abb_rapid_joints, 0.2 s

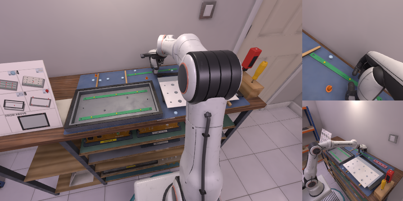R joints 6 20 90 3 31 -22, 776 -29 30, 11 0 -99, 99 2 11, 11, tips 25 44 155, 25 90 157, 9 62 105, -14 57 94, -30 55 84. Torso joints 320. Base. Head -11 46. Camera 20 140 538, 68 -14 -72, -20 -98 0
MoveAbsJ [5.6,20.1,90.1,2.5,31.1,-22.1], vmax, fine, tool0;
g_MoveTo 11.0;
Set_thumb [24.6,43.6,155.2];
Set_index [24.6,89.9,156.5];
Set_middle [8.9,61.9,104.9];
Set_ring [-13.8,56.9,93.9];
Set_little [-30.0,55.3,84.5];
Set_torso [320.4];
Set_base [0.0,0.0,0.0];
Set_head [-11.5,45.9];

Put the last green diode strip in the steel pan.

MoveAbsJ [5.2,22.9,84.3,-1.7,37.4,-21.0], vmax, fine, tool0;
g_MoveTo 10.8;
Set_thumb [24.2,43.4,154.5];
Set_index [24.4,89.9,156.1];
Set_middle [8.9,62.1,104.8];
Set_ring [-13.9,57.0,93.8];
Set_little [-29.7,55.1,84.6];
